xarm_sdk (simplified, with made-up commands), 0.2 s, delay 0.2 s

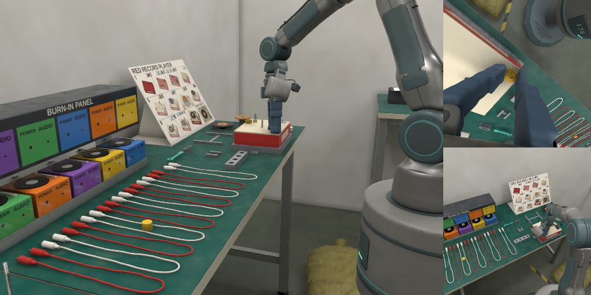R 435 -222 79, -4 13 -99, -31 94 14, 22. Base. Camera 272 995 382, 26 -92 -29, -96 -27 -1
arm.set_servo_cartesian([434.5, -221.8, 78.6, 172.0, 0.1, -161.6])
arm.set_gripper_position(210)
base.move(0.0, 0.0, 0.0)

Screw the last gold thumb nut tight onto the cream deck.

arm.set_servo_cartesian([433.8, -219.2, 85.4, 172.0, 0.1, -161.7])
arm.set_gripper_position(352)
